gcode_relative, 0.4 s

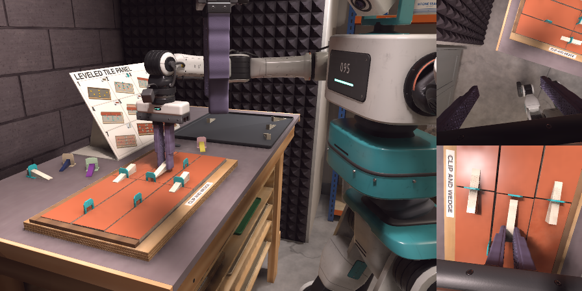R 566 -99 950, 0 0 -100, 90 -44 0, 14. L 458 268 1192, 0 0 -100, 0 -100 0, 128. Base. Camera 490 768 1277, -7 -95 -31, -100 8 -1

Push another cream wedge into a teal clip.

T1 G91 G1 X3.4 Y5.4 Z-1.7 A0.1 B0.3 C0.3 S0.0
